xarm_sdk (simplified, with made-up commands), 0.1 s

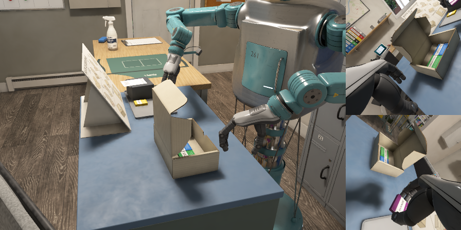R 429 -213 984, 7 -11 -99, 83 55 0, 40, tips 15 20 125, 21 74 125, 4 75 125. L 530 287 1003, 10 -9 -99, -75 65 -13, 61, tips 15 -9 124, 21 -85 125, 4 -85 125. Base. Camera 1042 739 1430, -49 -75 -45, -83 55 0
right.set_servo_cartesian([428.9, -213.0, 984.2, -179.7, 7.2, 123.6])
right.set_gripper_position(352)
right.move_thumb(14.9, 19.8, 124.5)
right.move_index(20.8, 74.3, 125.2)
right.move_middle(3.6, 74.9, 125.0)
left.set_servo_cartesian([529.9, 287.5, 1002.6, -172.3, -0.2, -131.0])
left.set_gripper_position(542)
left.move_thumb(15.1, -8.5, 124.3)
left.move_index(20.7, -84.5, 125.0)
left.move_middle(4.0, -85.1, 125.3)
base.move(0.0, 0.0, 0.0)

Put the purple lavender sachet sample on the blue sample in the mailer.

right.set_servo_cartesian([435.9, -170.1, 988.8, -180.0, 7.0, 115.7])
right.set_gripper_position(220)
right.move_thumb(16.2, 38.0, 121.0)
right.move_index(20.2, 63.1, 123.1)
right.move_middle(3.9, 67.3, 123.1)
left.set_servo_cartesian([529.8, 287.5, 1002.7, -172.2, -0.3, -131.0])
left.set_gripper_position(547)
left.move_thumb(15.2, -8.2, 124.3)
left.move_index(20.6, -84.7, 125.0)
left.move_middle(4.0, -85.3, 125.3)
base.move(-0.1, 0.0, 0.0)
